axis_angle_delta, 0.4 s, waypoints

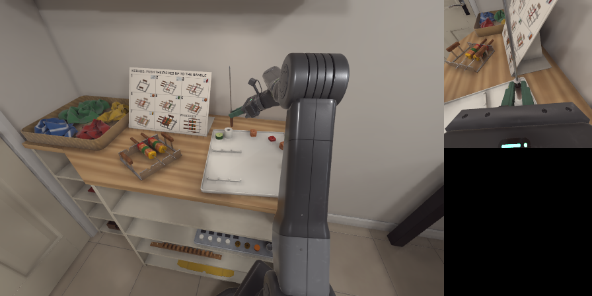R 511 500 253, -27 79 -56, 95 32 0, 13. Base. Head 40 39. Camera -102 56 673, 60 49 -63, 64 -77 0

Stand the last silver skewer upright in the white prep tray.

position: -0.3 1.1 -2.5; rotation: 0.98 -0.09 0.16 0.9; gripper: 0.0
base: 0.0 0.0 0.0
head: -0.1 0.0
